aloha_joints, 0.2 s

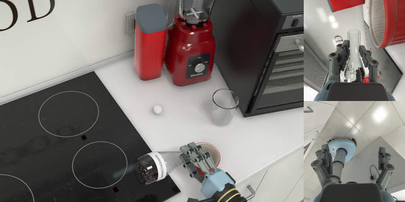R joints 29 0 84 0 -113 0, 515 -241 80, 0 0 -100, 0 -100 0, 104. L joints -31 12 108 -90 -53 3, 323 468 91, 67 74 -1, -19 16 -97, 24. Torso joints 598. Camera -247 473 922, 65 11 -75, 23 -97 6
[-0.548, 0.203, 1.882, -1.577, -0.926, 0.056, 0.23, 0.501, 0.000, 1.474, 0.000, -1.970, 0.000, 1.00, 0.598]

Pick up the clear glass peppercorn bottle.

[-0.538, 0.191, 1.870, -1.594, -0.922, -0.057, 0.00, 0.500, 0.000, 1.475, 0.000, -1.970, 0.000, 1.00, 0.599]
